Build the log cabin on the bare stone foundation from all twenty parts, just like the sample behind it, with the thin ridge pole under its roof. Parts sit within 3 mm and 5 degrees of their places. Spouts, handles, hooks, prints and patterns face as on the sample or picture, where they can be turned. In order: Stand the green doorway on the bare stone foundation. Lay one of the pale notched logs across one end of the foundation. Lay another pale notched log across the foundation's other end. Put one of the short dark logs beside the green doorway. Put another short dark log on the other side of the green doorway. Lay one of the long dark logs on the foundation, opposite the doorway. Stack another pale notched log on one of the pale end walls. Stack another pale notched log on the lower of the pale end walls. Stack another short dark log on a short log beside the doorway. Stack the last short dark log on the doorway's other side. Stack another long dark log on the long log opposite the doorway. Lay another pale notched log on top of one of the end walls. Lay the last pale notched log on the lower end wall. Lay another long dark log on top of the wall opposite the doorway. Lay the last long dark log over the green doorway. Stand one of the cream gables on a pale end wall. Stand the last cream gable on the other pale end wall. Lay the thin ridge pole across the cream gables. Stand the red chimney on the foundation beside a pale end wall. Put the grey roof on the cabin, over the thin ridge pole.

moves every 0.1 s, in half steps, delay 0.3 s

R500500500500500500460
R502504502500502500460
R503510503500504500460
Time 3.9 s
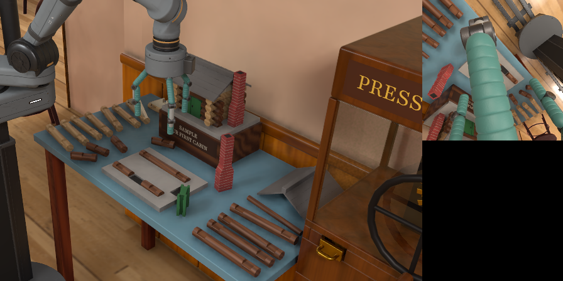C530 R476667560499600501431500428128e423579579

R506524508500512500460
R509540512500522500460
R514560520500530500460
R517576524500536500460
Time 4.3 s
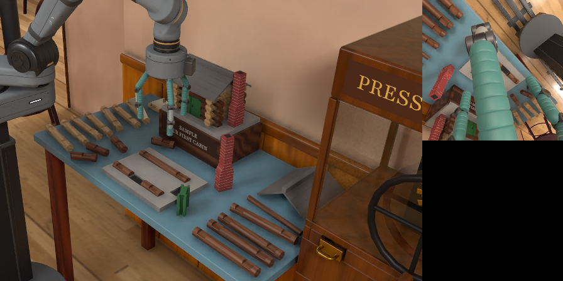C530 R477669561499600501427500431108e424580579

R521586525500542500466
R521590527498544500500
R522590528498544500500
R522590528500544498500
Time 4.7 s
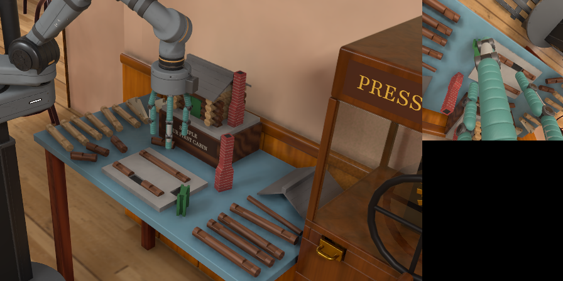C530 R480685565498600501412499453071e431586581

R521592525500544498500
R521594525498542498500
R521592527498540500500
R519588525500538500500
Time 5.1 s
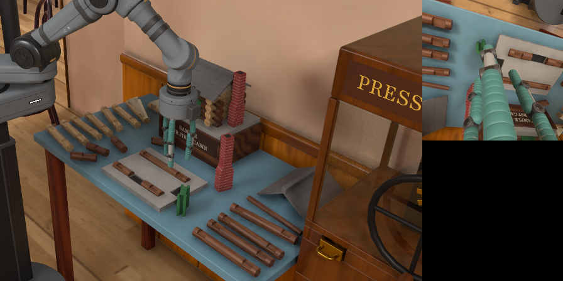C530 R484702571498600501402498480056e438593583

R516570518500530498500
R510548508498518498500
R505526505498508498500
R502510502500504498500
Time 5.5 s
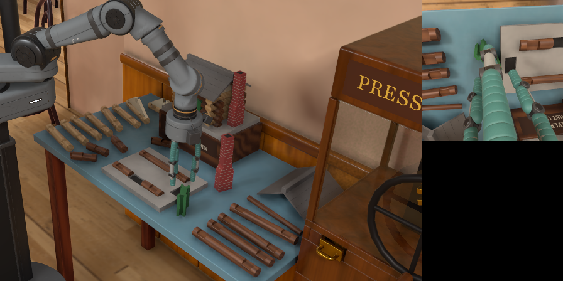C530 R488723576497600501401497511056e448609586

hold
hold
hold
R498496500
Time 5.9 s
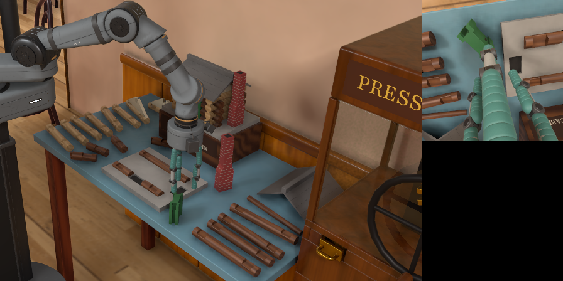C530 R489727577498600501401498516056e449611587

R497492495
R491488484
R483490467
R477496456
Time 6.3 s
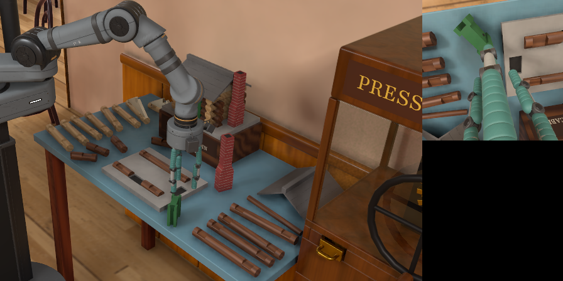C530 R489726576498600501401498516056e449610586

R474504451
R480508461
R489510477
R496506491
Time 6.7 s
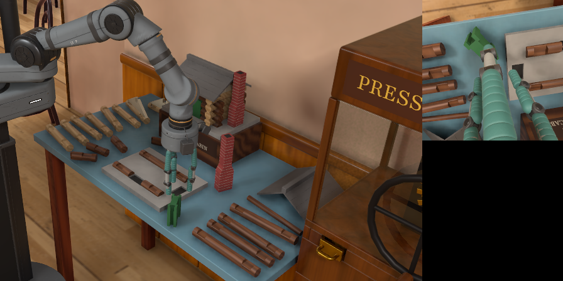C530 R484725568498600501401498516056e447608581

hold
hold
hold
R498510500500502500500
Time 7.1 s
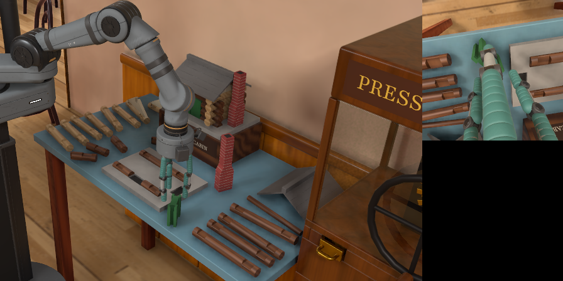C530 R483726565498600501401498516056e446609578

R497520497
R498524498
R500524498
R500524500
R500524500
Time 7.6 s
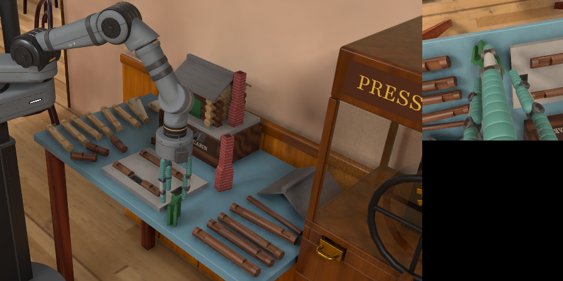C530 R482728565498600501401498516056e447610578

R500522500
R500516500
R500508500
hold
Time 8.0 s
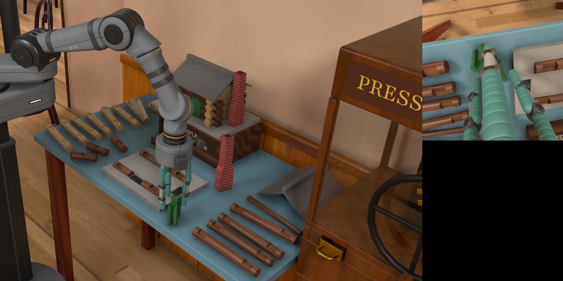C530 R482734564498600501401498516056e449615577

hold
R500500500500500500468
hold
hold
hold
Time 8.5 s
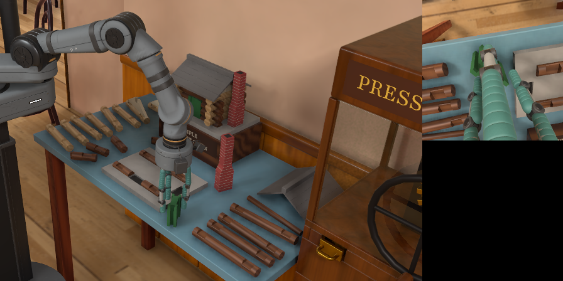C530 R482736564498600501401498516056e449615577

hold
hold
hold
hold
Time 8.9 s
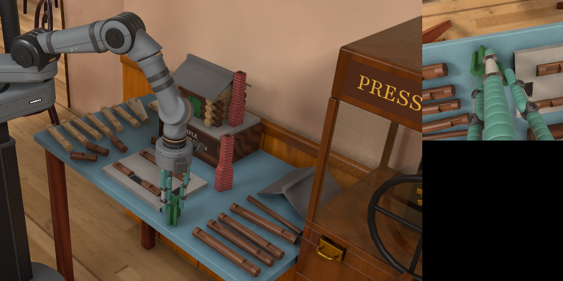C530 R482736564498600501401498516035e449615577

R500498500
R500492500
R500482502
R492464508502494500500
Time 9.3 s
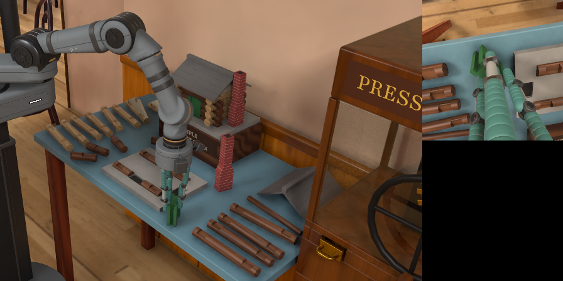C530 R482736564498600501401498516033e449615577

R483450523502486500500
R467444548500470500500
R449448571500454500500
R437464586500444500500e463442563
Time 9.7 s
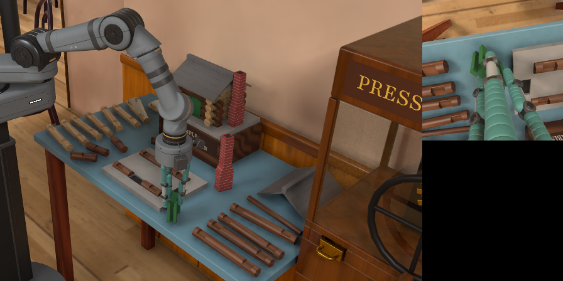C530 R482732565498600501401498515033e447612577

R432482593502440502500e466458568
R429498597502438502500e475470566
R429508597500438502500
R435516590500440500500
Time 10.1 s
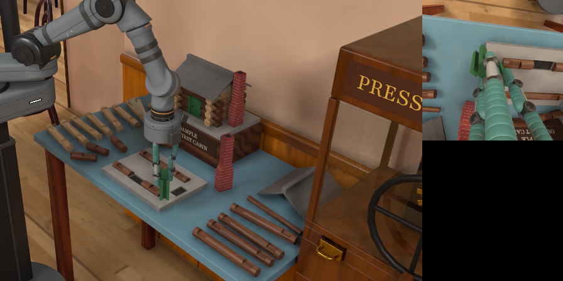C530 R472721579500600501401500484033e440598588

R443520579502448500500
R461524553502466502500
R480522526502482502500
R494512509
